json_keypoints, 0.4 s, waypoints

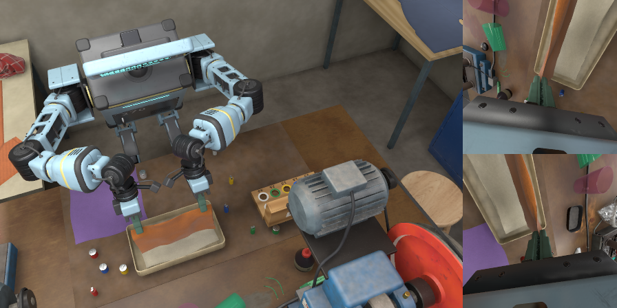R 655 -148 170, 39 0 -92, 92 -1 39, 3. L 657 52 173, 39 0 -92, -92 -1 -39, 2. Base. Camera 1292 -89 1239, -58 22 -78, 37 93 -1
{"right": {"points": [608.6, -147.8, 280.5, 644.5, -147.5, 165.4, 665.4, -147.6, 174.2]}, "left": {"points": [609.7, 51.4, 283.3, 646.7, 51.7, 168.6, 667.3, 51.9, 177.4]}, "base": [0.0, 0.0, 0.000]}

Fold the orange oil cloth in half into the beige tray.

{"right": {"points": [643.6, -148.2, 251.8, 682.8, -147.8, 137.7, 704.8, -148.0, 147.9]}, "left": {"points": [644.6, 51.5, 254.6, 686.8, 51.8, 141.8, 704.9, 51.9, 150.3]}, "base": [0.0, 0.2, 0.000]}
